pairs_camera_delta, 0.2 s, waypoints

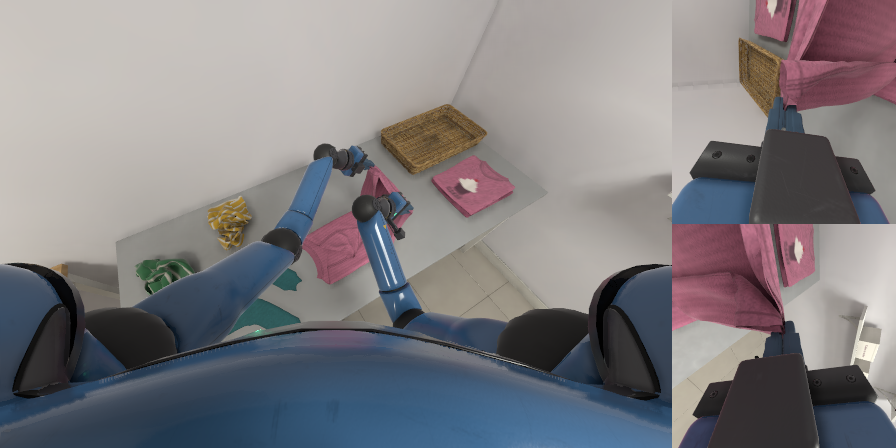R 238 -54 750, 71 -6 70, 50 -66 -56, 6. L 127 -224 849, 71 -6 70, -50 66 57, 4. Base. Head 0 60. Camera 1736, 0 -50 -87

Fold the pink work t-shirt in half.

R: position x=+12 y=-8 z=+2 rotation rx=+0.3 ry=+0.3 rz=-0.3 grip=+1 | L: position x=+13 y=-9 z=+1 rotation rx=+0.2 ry=+0.0 rz=-0.3 grip=-4 | base forward=+0 left=+0 turn_left=+0.0
